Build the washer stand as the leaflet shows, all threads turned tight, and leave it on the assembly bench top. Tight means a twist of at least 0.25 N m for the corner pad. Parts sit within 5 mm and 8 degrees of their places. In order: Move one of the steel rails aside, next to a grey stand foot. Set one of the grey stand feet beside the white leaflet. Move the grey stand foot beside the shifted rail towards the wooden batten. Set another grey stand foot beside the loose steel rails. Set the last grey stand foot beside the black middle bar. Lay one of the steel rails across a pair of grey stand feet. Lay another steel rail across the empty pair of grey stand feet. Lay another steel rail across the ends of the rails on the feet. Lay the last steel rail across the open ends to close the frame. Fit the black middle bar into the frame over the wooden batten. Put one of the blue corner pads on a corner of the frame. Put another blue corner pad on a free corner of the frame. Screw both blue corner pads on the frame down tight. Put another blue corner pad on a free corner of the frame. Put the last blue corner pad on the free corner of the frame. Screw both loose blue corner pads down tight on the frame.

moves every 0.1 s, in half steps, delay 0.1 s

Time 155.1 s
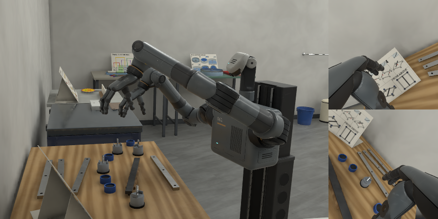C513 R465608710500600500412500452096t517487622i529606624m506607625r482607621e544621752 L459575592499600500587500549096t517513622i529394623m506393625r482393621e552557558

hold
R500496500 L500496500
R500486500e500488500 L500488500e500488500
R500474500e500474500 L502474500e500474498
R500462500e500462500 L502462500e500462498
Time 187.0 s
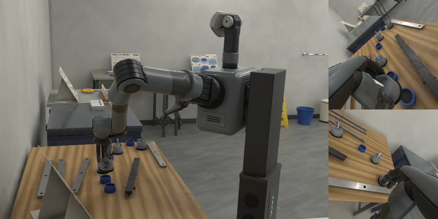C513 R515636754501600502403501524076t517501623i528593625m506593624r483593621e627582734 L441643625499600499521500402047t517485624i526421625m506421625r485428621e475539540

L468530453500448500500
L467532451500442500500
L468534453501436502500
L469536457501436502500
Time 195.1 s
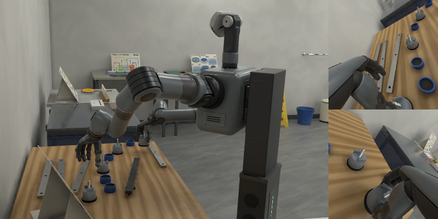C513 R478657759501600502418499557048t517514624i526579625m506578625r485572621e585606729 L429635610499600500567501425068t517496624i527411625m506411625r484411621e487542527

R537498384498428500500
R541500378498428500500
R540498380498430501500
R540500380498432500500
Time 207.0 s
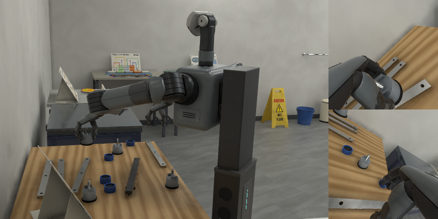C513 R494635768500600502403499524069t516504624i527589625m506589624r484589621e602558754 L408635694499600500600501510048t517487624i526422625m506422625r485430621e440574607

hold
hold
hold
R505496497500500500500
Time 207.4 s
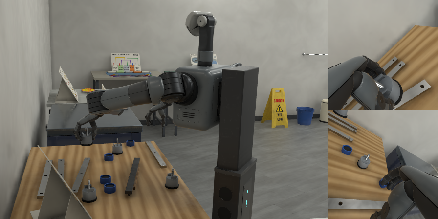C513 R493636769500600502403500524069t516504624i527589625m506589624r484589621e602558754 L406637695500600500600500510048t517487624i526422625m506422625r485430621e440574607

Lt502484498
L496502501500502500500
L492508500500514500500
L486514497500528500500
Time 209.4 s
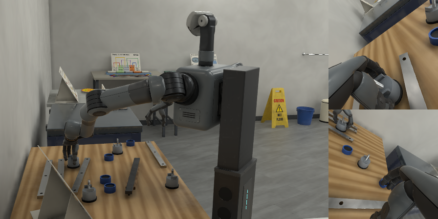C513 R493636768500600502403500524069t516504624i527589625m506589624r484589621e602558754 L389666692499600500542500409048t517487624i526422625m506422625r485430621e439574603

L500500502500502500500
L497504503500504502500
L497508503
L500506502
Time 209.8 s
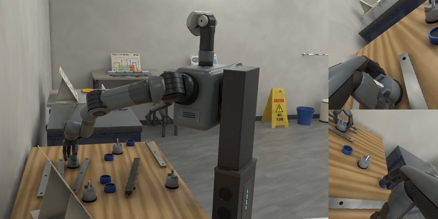C513 R493636769500600502403500524069t516504624i527589625m506589624r484589621e602558754 L389666692499600500541500409048t517487624i526422625m506422625r485430621e440574604

hold
L500498500498502500500
hold
L500500500500500500500
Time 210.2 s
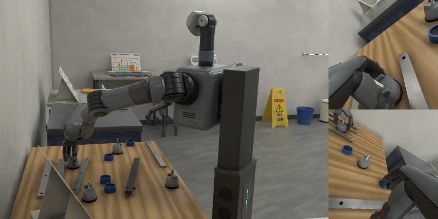C513 R493636769500600502403500524069t516504624i527589625m506589624r484589621e602557754 L389667692498600499540500408048t517487624i526422625m506422625r485430621e440575605

hold
hold
Lt502488499i499508499m500504499
Lt501496500i500503500m500501500
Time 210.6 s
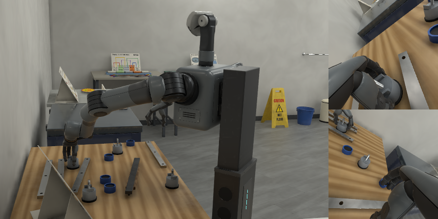C513 R494636768500600502403500524069t516504624i527589625m506589624r484589621e602558754 L389667692498600499540500408048t517487624i526422625m506422625r485430621e440575605

Lt500501500i500499500m500499500r500499500
Lt500501500i500498500m500498500r500498500
Lt500501500i500498500m500498500r500497500
Lt500502500i500498500m500497500r500497500
Lt500505500i500495500m500494500r499493500
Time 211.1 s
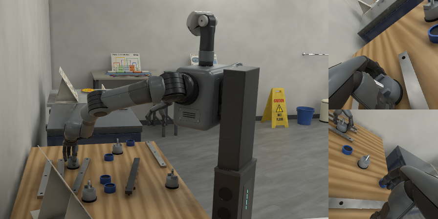C513 R494636769500600502403500524069t516504624i527589625m506589624r484589621e602558754 L389667692498600499540500408052t517489624i527420625m506420625r485427621e440575605

Lt500508500i501491500m500491500r499484500
Lt500506500i501493500r499487500
Lr499490500
hold
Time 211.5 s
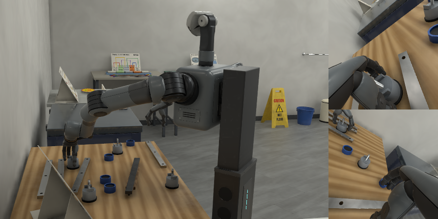C513 R494636769500600502403500524069t516504624i527589625m506589624r484589621e602558754 L389667693498600499540500408067t517496624i527412625m506412625r484413621e440575605

Lt500500499
Lt500499500
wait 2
R481504495500492500500 L500478498
R458510487500482500500t500497500i500503500m500503500r500503500 L501452496
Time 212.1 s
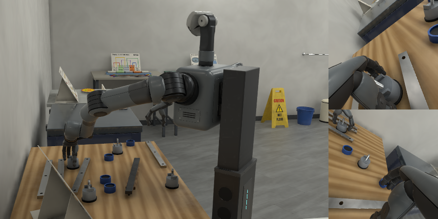C513 R493636769500600502403500523069t516504624i527589625m506589624r484589621e602558754 L389667692499600499540500408067t517495624i527411625m506411625r484411621e440575605

R431514481500472500500i500504500m500504500r500504500 L502426484
R410518473500464500500 L508410469
R394520470500458500500 L514408442500494500500
R387522466502454500500 L523418415500488500500e504438394
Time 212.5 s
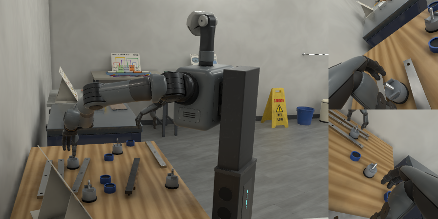C513 R477640764500600501400500501075t516501624i528592625m506593624r483593621e591570757 L390650688498600500541500409067t517495624i527411625m506411625r484411621e437566596

R385524465501452502500 L528442396500484498500e515446390
R387524466501450502500 L531464384500482498500e528462385
R394524472502452500500 L534482379499482498500
R407526475502456500500 L535488377499484498500
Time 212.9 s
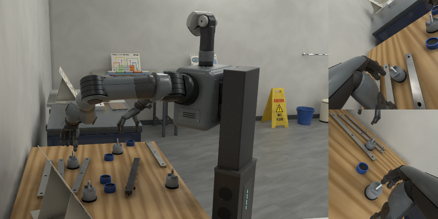C513 R453645757500600501406501466075t516501624i528592625m506593624r483593621e566583758 L396639666497600500551501414067t517495624i527411625m506411625r484411621e441555572

R431526481500472502500 L533490374500484498500
R458524487 L535492377500484498500
R483514496 L535490385500486498500
L532492397499486498500
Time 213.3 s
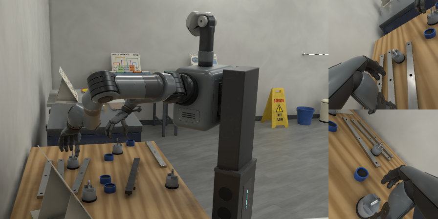C513 R439651753500600501413501450075t516501624i528592625m506593624r483593621e546587752 L403637640498600500561501421067t517495624i527411625m506411625r484411621e453549551

R501500502502500500500 L524494419499488498500
L515496446500492498500
L505500470
hold
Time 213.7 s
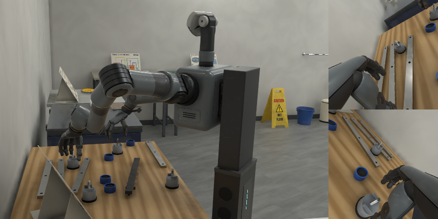C513 R440651753500600502413501450075t516501624i528592625m506593624r483593621e545587752 L407635625498600500567501426067t517495624i527411625m506411625r484411621e464542541

L500502500498500500500
hold
hold
hold
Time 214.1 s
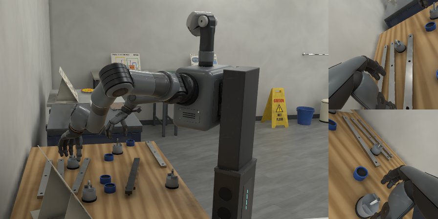C513 R439651753500600502413501450075t516501624i528592625m506593624r483593621e545587752 L407635624499600500567500426067t517495624i527411625m506411625r484411621e464542541

R500520500
R500542500
R500554500
R500556500t501502500i500497500m500497500r500498500
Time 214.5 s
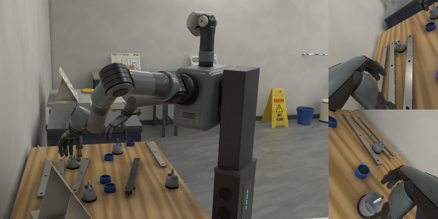C513 R439658753500600501413501450075t516501624i528592625m506593624r483593621e544590750 L407636624499600499567500426067t517495624i527411625m506411625r484411621e464542541

R500556498t501504500i500495500m500495500r500496500
R500546500t500504500m500495500
R500526500t500504500i500495500m500495500r500496500
R500508500t500501500i500499500m500499500r500495500
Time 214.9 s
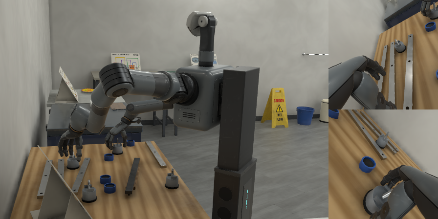C513 R439667753500600501413501450066t517505624i527587625m506588624r484589621e542594747 L407636624499600499567500426067t517495624i527411625m506411625r484411621e464542541

Rt500507500i500496500m500498500
Rt500501500i500498500m500498500r500499500
Rt500506500i499492500m500492500r500495500
R500500500t500509500i500495500m500489500r501490500
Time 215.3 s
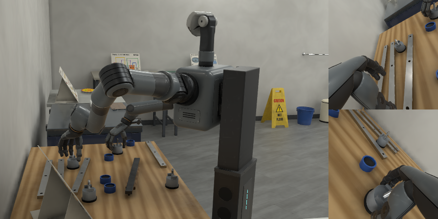C513 R440668753500600502413501450060t517508624i527584625m506586624r484586621e542594747 L407635624499600499567500426067t517495624i527411625m506411625r484411621e464542541

Ri500495500m500495500
Rt500503500i500495500m500495500r500495499
Rt500506500m500499500r500496499
Rt501518497i499489499m500495499
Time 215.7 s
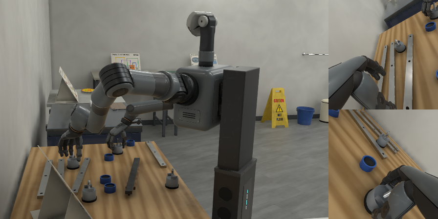C513 R440668753500600502413501450050t517513624i526579625m506579625r485576621e542594747 L407635624499600500567500426067t517495624i527411625m506411625r484411621e464542541

Rt502531493i499484497m500492498r500498500
Rt503531493i499483497m500491498
Ri498481496m500489497r500498500
Rt504526495i499483497m500489498r500497500
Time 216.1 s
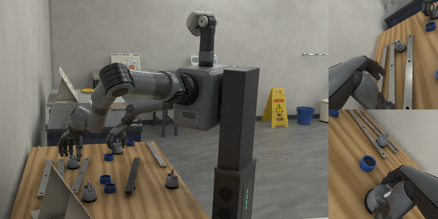C513 R440668753500600502413501450047t515515624i526579625m506579625r485574621e542594747 L407635624499600499567500426067t517495624i527411625m506411625r484411621e464542541

Rt504522495i499485497m500490498
Rt504520497i499487498m500491499
R500496498t503516498i499489499m500493499
R505478497t502515498i499490499m500494499
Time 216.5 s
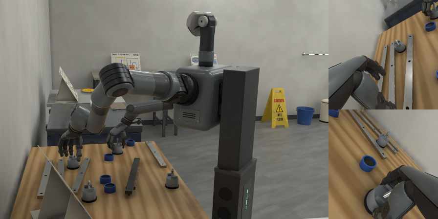C513 R440668753500600501413501450047t517514624i526578625m506578625r485571621e542594747 L407636624499600500567500426067t517495624i527411625m506411625r484411621e464542541

R514460493500504500500t502514498i499490499
R531454485500518500500i499491499e558480531
R547460477500534500500m500495499e579486530
R555472470500552500500
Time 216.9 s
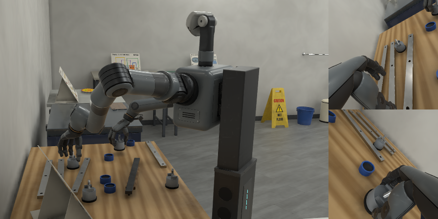C513 R444660751500600502409501459048t517514624i526578625m506578625r485571621e548592751 L407636624499600499567500426067t517495624i527411625m506411625r484411621e464542541

R551482467498566500500
R554490464498574500500t501516498i499490499m500494499
R556492464500576500500
R561496464500576500500
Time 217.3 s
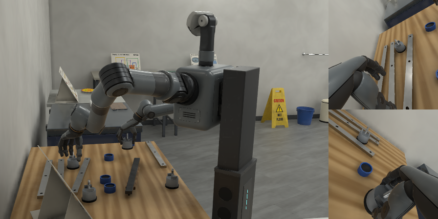C513 R456657744501600502400501506048t517514624i526578625m506578625r485571621e566595752 L407636624499600499567500425067t517495624i527411625m506411625r484411621e464542541

R562500466500578502500
R557504469500580500500
R550510471500578500500
R548518473500564498500
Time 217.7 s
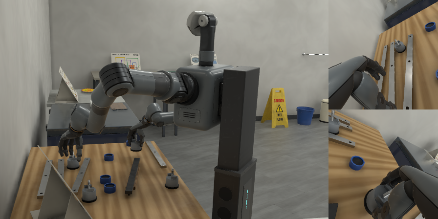C513 R468657737500600501419499559048t517514624i526578625m506578625r485571621e577607742 L407635624499600500567500426067t517495624i527411625m506411625r484411621e464542541

R548528473500548498500
R536536478500528498500t502515498
R524542485
R512528495
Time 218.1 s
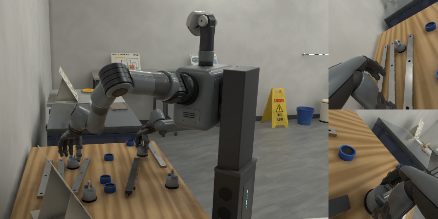C513 R477664731500600501441499581048t517514624i526578625m506578625r485571621e581616731 L407635624499600500567500426067t517495624i527411625m506411625r484411621e464542541

R504512499
hold
hold
hold
R500502502502498500500
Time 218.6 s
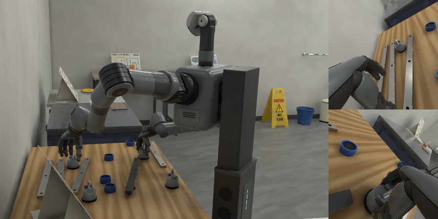C513 R478666731501600501441499580048t517514624i526578625m506578625r485571621e581616731 L407636624499600499567500426067t517495624i527411625m506411625r484411621e464542541

R499506504502494499500
R499508504
R500508502500498500500
hold
